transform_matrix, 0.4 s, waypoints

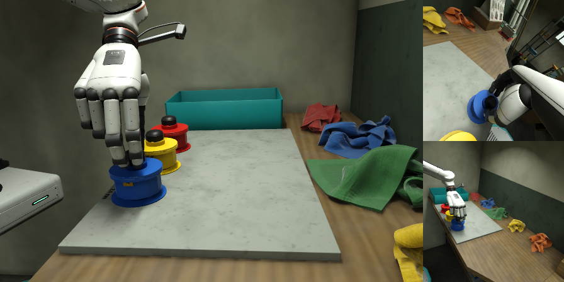R 532 64 903, -1 0 -100, 41 -91 -1, 50, tips 21 31 177, 34 102 178, 9 102 178, -14 56 94, -30 56 85. Base. Camera 898 -397 1095, -40 87 -30, 92 40 -5
matrix: 0.913 0.408 -0.009 0.532 0.408 -0.913 0.002 0.064 -0.008 -0.006 -1.000 0.903; gripper: 0.050; thumb: 0.021 0.031 0.177; index: 0.034 0.102 0.178; middle: 0.009 0.102 0.178; ring: -0.014 0.056 0.094; little: -0.030 0.056 0.085
base: 0.000 0.000 0.000

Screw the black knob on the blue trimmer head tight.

matrix: 0.432 0.902 0.003 0.530 0.902 -0.432 0.003 0.065 0.003 0.001 -1.000 0.903; gripper: 0.039; thumb: 0.021 0.037 0.177; index: 0.034 0.098 0.178; middle: 0.009 0.096 0.178; ring: -0.014 0.056 0.093; little: -0.030 0.056 0.084
